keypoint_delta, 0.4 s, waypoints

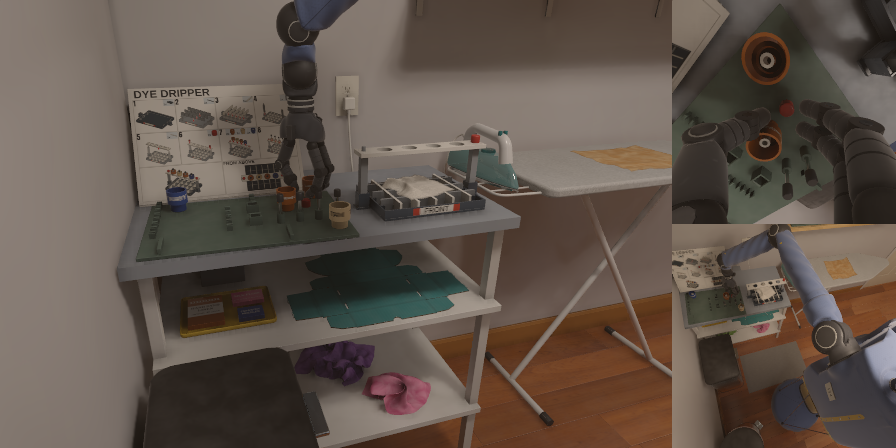R -77 345 1037, 1 100 -1, 87 -1 -50, 33, tips 0 -28 177, 15 27 178, -15 26 178. Base. Camera 402, 0 39 92, 100 0 0

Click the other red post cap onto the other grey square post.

R501521501505501494491501502t500505499i500496499m500495499 B500500500
